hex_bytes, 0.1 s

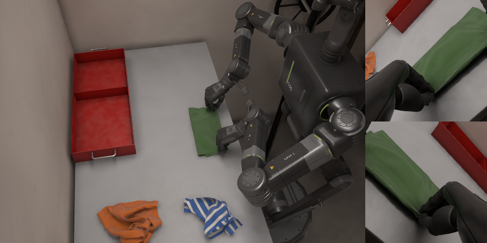R 144 1207 1024, 0 100 0, -94 0 -35, 0, tips 15 40 124, 22 51 126, 4 47 125, -12 47 122, -27 49 109. L 177 1207 826, -1 100 0, 100 1 -3, 0, tips 16 -41 124, 22 -52 126, 4 -47 126, -13 -47 122, -27 -49 110. Base. Camera 1234, 0 79 62, 100 0 0

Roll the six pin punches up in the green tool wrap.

7FB8018188987FB800FFF800800800800800800800800800800800800800800800801800817756805800FFF800800800800800800800800800800800800800800800800800800
